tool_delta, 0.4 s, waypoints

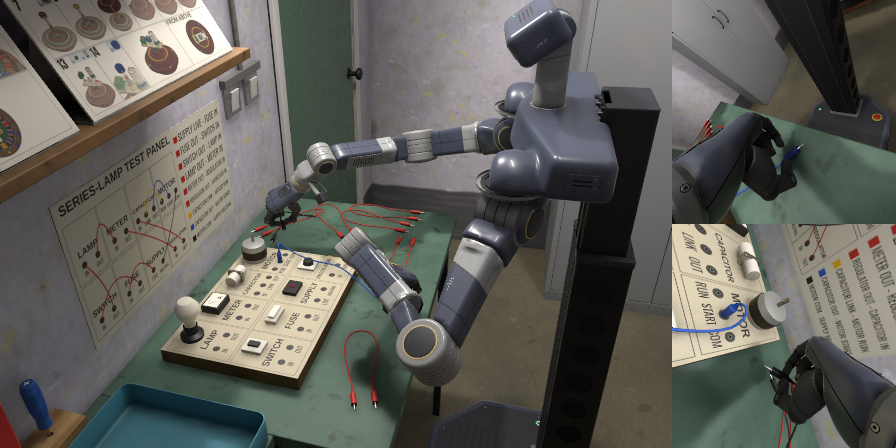R -191 800 1407, -10 95 31, -96 -1 -29, 0, tips 18 36 105, 19 56 107, 6 45 63, -10 42 56, -22 41 51. L 109 850 1074, -1 100 2, -82 0 -57, 10, tips 17 -29 106, 18 -65 107, 7 -44 74, -10 -40 66, -21 -39 60. Base. Camera 874, -2 50 87, 100 5 0

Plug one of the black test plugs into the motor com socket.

R525522486481472462500t502513493i503487492m500500500r500501499l500501500 L500500500500500500499t500501501i500500500m500500500r500500500l500500500 B500500500
